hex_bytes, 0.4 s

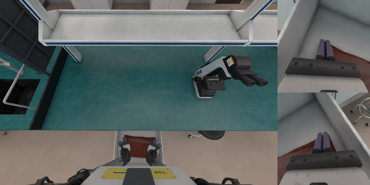R 151 985 -112, 28 62 73, 93 0 -36, 3. L -136 987 -95, -14 62 77, 98 0 18, 3. Base. Head 0 69. Camera 1691, 0 93 36, 100 0 0

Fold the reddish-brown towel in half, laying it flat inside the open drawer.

7877C994F7F184080AFFF78583694680783D808EFD800800800800800
